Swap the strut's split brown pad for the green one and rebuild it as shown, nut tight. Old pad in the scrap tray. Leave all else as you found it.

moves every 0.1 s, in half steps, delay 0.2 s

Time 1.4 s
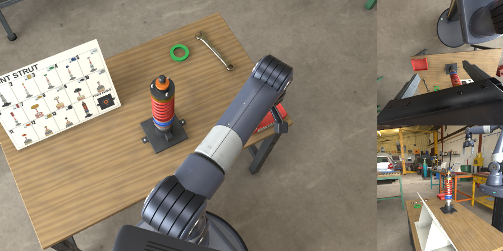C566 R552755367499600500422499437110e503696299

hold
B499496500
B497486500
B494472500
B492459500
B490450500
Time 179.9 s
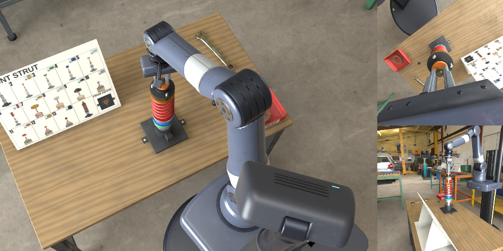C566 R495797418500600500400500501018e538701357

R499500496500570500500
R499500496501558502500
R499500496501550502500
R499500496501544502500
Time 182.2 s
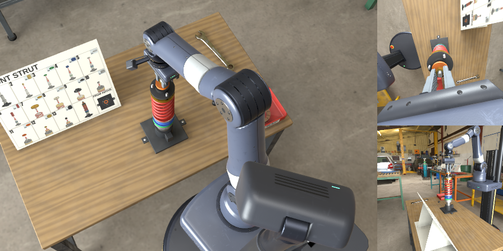C566 R495797418501600500443501582025e538701357

hold
hold
R502496499
R501484498501504502500
R501470498501506502515
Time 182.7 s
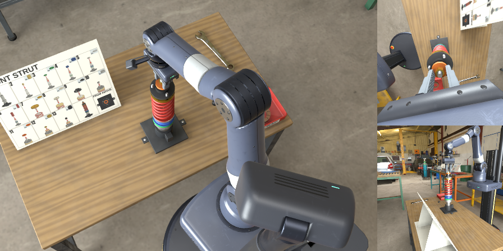C566 R495797418501600500443501582030e538701357

R509468503
R522476512
R546492528
R571512542500502500500
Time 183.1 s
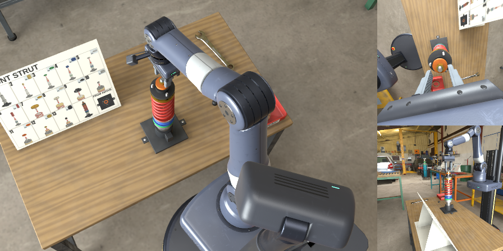C566 R497791419500600500445500584045e540700355

R579538549
R580560551500502500500
R570576546500502500500
R562588540500502500500
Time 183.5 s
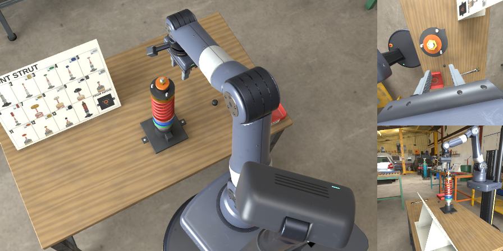C566 R514801430500600500446500584045e543701361

R552596535
R545598533502502499500
R542602529
R539604526500502500500
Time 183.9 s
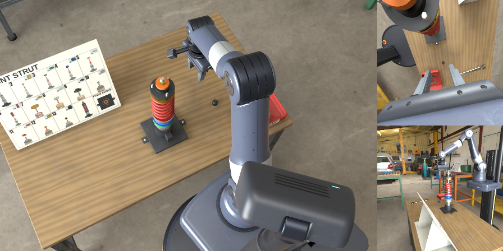C566 R525822438500600500448500585045e543707375

R536606523
R535608521502502499500
R532606518
R534608515
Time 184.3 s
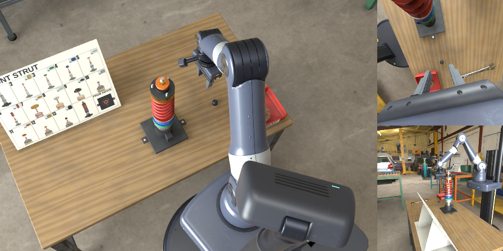C566 R532842443500600499449501586045e544718391

R534608515
R536606514
R536602510
R534592509
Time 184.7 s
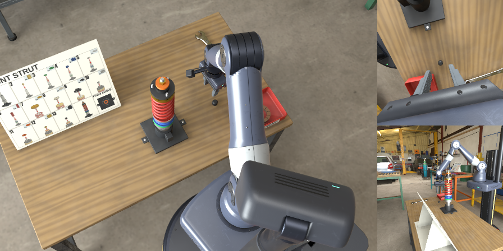C566 R539866447500600499449500586045e546734405

R525570505
R513544500
R506522498
hold
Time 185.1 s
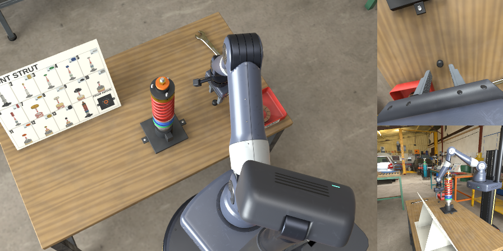C566 R545882448500600500449500586045e548747413

R500498500
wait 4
R499498498
hold
hold
hold
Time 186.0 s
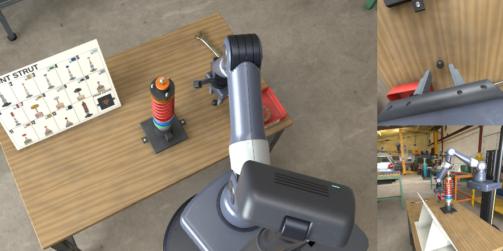C566 R545883448500600500449500586045e548748413

R499514498
R499532498
R500542500
R502544499
R501532498
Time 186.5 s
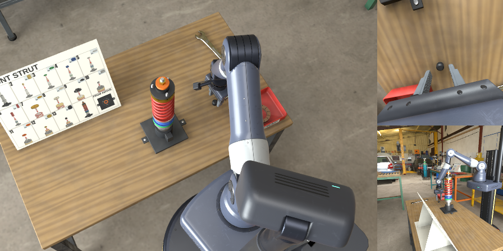C566 R545889448500600500449500586045e548753416

R501520498
R499508498
R500502500
R500498500500500500472
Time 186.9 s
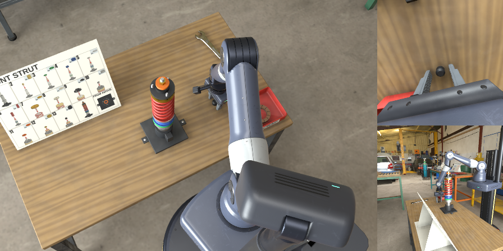C566 R545894448500600500449500586045e548757417

hold
hold
hold
hold
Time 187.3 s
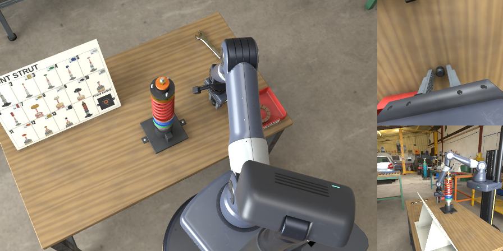C566 R545894448500600500449500586025e548757417

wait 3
R501482498
R499458496
R487428491500490500500
R473406485500478500500
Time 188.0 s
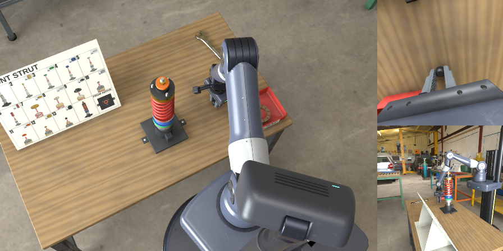C566 R545890448500600500449500586021e548753416

R463390482500464500500
R461386480500452500500
R464382484500446500500
R469378486499444498500
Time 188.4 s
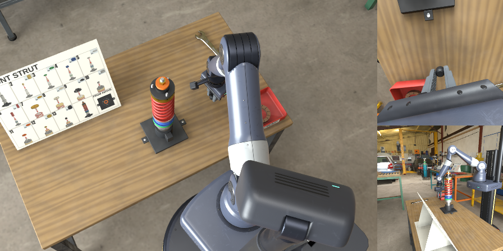C566 R539871445500600500433500574021e544735405

R476380488498444499500
R478376490498442501500
R475378487498444501500
R472380483500448500500
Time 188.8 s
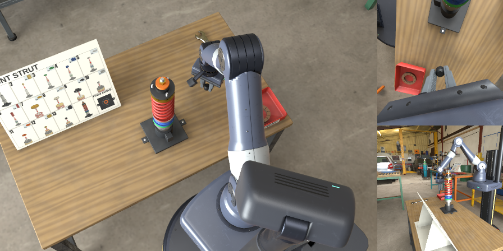C566 R532845442500600500408500539021e543717390

R467382481500448500500
R462384478500448500500
R454390472498452499500
R446394466498454499500
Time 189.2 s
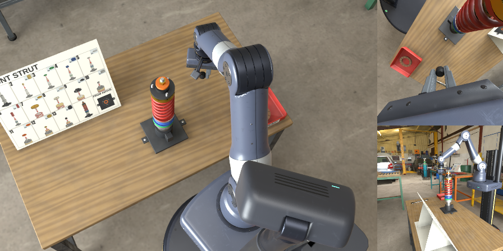C566 R526819438500600501400500500021e544706373

R438402460500456500500
R432410453500458500500
R422418448498462501500
R419430445498466501500
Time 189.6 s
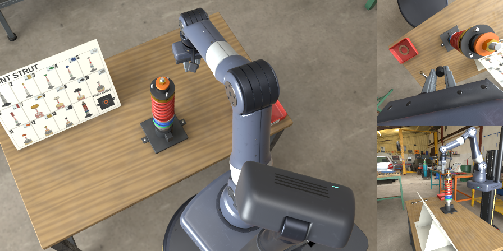C566 R513797430500600501406501466021e543700359

R429452450500474500500
R444472460500482500500
R467496479499490502500
R489514493
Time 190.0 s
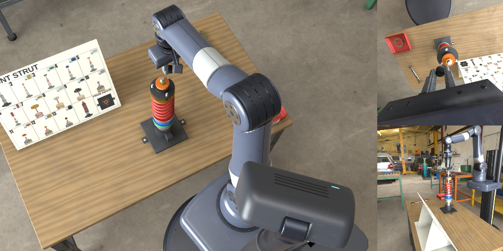C566 R498783419501600501416501445021e542699352

R500516500
R501506502500500500500
hold
R502498499
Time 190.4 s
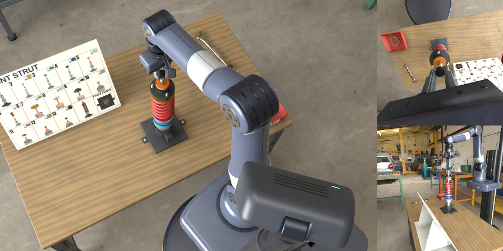C566 R495785418500600500418500443021e541699353

hold
hold
hold
R502500499
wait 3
R502510501
R502520501
